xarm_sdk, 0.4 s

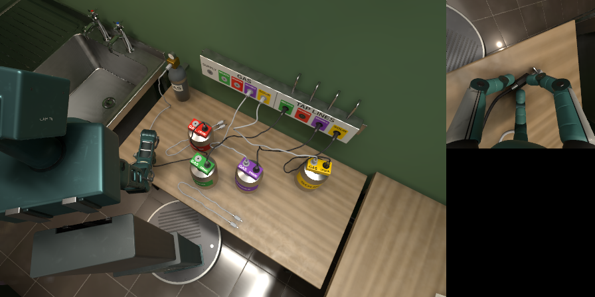R 355 54 22, 23 35 -91, 97 -9 21, 25, tips 0 -22 153, 18 10 150, -18 10 152. Base. Camera -214 -284 1293, 40 -6 -91, -19 -98 -2
arm.set_servo_cartesian([354.7, 54.3, 22.4, 166.7, -21.2, 89.5])
arm.set_gripper_position(146)
arm.move_thumb(0.0, -21.6, 152.5)
arm.move_index(17.7, 10.2, 150.0)
arm.move_middle(-18.2, 10.5, 152.3)
base.move(0.0, 0.0, 0.0)

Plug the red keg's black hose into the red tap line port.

arm.set_servo_cartesian([359.7, 60.3, 15.6, 166.6, -21.7, 89.5])
arm.set_gripper_position(142)
arm.move_thumb(0.0, -18.6, 152.6)
arm.move_index(19.4, 11.5, 154.3)
arm.move_middle(-16.2, 9.5, 152.3)
